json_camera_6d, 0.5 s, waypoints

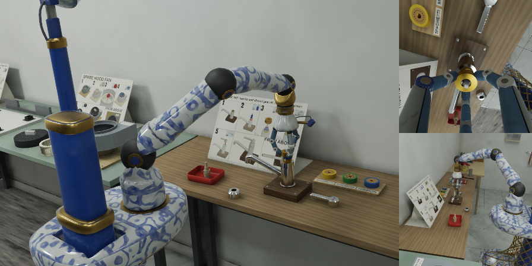R 317 67 1794, 9 93 35, -77 29 -57, 33, tips 0 -24 146, 23 13 146, -20 12 146. Camera 1659, -9 -93 -35
{"arm": {"position": [0.317, 0.067, 1.794], "rotation": [0.630, 0.219, -0.745, -0.771, 0.288, -0.567], "gripper": 0.033, "thumb": [0.000, -0.024, 0.146], "index": [0.023, 0.013, 0.146], "middle": [-0.020, 0.012, 0.146]}}

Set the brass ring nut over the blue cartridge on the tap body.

{"arm": {"position": [0.318, 0.083, 1.799], "rotation": [0.624, 0.218, -0.750, -0.775, 0.289, -0.562], "gripper": 0.018, "thumb": [0.000, 0.009, 0.127], "index": [-0.015, -0.010, 0.117], "middle": [0.017, -0.011, 0.116]}}
